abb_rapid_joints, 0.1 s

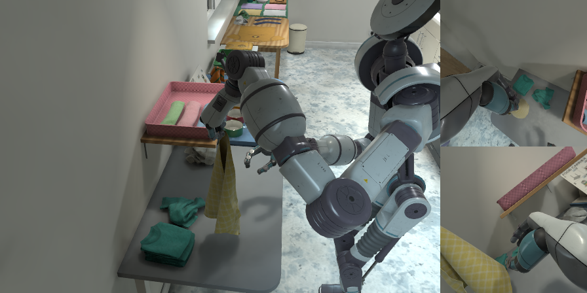R joints -1 15 -31 129 -31 -29 107, 512 50 972, 55 79 -27, 83 -52 18, 40, tips 21 27 153, 30 88 154, 5 88 155. L joints 86 59 -45 117 77 -108 107, 622 278 1276, -1 -50 -87, -59 -70 41, 0, tips 21 -51 154, 30 -63 155, 5 -62 154. Torso joints 535. Base. Camera 456 1285 1892, 13 -82 -56, -99 -15 -1
T_ROB_R: MoveAbsJ [-0.7,15.1,-31.1,128.7,-31.4,-29.4,106.7], vmax, fine, tool0;
T_ROB_R: g_MoveTo 40.4;
T_ROB_R: Set_thumb [21.4,27.3,153.5];
T_ROB_R: Set_index [29.6,87.9,154.3];
T_ROB_R: Set_middle [5.4,88.3,154.5];
T_ROB_L: MoveAbsJ [86.0,59.4,-45.3,116.8,76.8,-108.1,106.9], vmax, fine, tool0;
T_ROB_L: g_MoveTo 0.0;
T_ROB_L: Set_thumb [20.7,-51.2,153.7];
T_ROB_L: Set_index [29.9,-63.2,155.1];
T_ROB_L: Set_middle [5.5,-61.5,153.6];
Set_torso [534.9];
Set_base [0.0,0.0,0.0];

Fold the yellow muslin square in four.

T_ROB_R: MoveAbsJ [-0.6,15.2,-31.1,128.9,-31.3,-29.5,106.6], vmax, fine, tool0;
T_ROB_R: Set_thumb [21.4,27.3,153.7];
T_ROB_R: Set_index [29.5,88.2,155.1];
T_ROB_R: Set_middle [5.5,88.0,154.9];
T_ROB_L: MoveAbsJ [86.3,59.2,-45.4,116.6,77.1,-108.5,107.6], vmax, fine, tool0;
T_ROB_L: Set_thumb [22.0,-63.8,149.4];
T_ROB_L: Set_index [29.2,-53.4,151.8];
T_ROB_L: Set_middle [5.7,-59.8,152.7];
Set_base [0.1,-0.1,0.0];
